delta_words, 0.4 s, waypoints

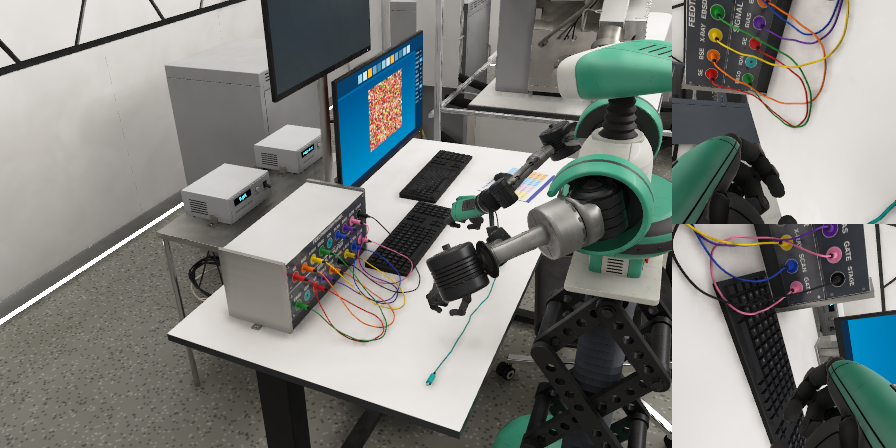R 321 909 1599, 15 82 56, -96 -1 27, 8, tips 18 31 106, 18 64 108, 7 44 74, -10 40 66, -21 39 60. L 205 931 1212, -27 80 -54, 89 -1 -46, 8, tips 18 -31 106, 18 -64 108, 6 -44 74, -10 -40 66, -22 -39 60. Base. Camera 1031, -3 48 88, 100 6 0

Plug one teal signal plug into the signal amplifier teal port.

R right 101 down 79 near 32 tipaway 2 cw 12 tipright 1 open 1t500500500i500500500m500500500r500500500l499500500 L left 18 down 52 near 101 tipnear 5 tipleft 3 open 1t500500500i500500500m500500499r500500500l500500500 B500500500
